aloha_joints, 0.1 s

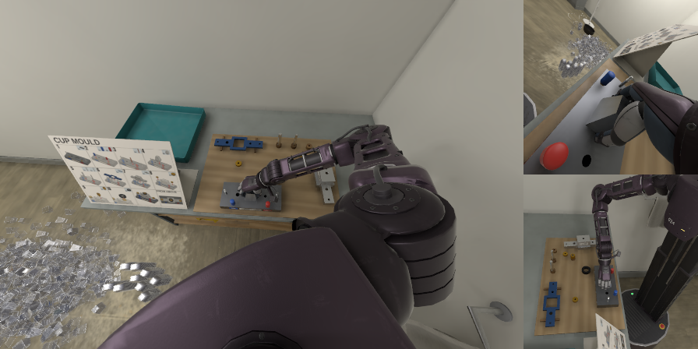R joints 44 53 -96 104 39 -23 14, 362 -115 51, -1 0 -100, 52 85 0, 47, tips 12 8 105, 17 67 105, 4 67 105, -10 68 102, -23 62 92. Torso joints 881. Base. Head -28 62. Camera 108 -33 723, 41 -22 -88, -47 -88 0
[0.770, 0.918, -1.671, 1.819, 0.672, -0.400, 0.248, 0.58, 0.012, 0.008, 0.105, 0.017, 0.067, 0.105, 0.004, 0.067, 0.105, -0.010, 0.068, 0.102, -0.023, 0.062, 0.092, 0.881, 0.000, 0.000, 0.000, -0.487, 1.082]

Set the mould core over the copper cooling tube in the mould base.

[0.775, 0.914, -1.676, 1.816, 0.678, -0.408, 0.245, 0.40, 0.012, 0.011, 0.105, 0.018, 0.065, 0.105, 0.004, 0.065, 0.105, -0.010, 0.066, 0.102, -0.023, 0.062, 0.092, 0.881, 0.000, 0.000, 0.000, -0.486, 1.082]
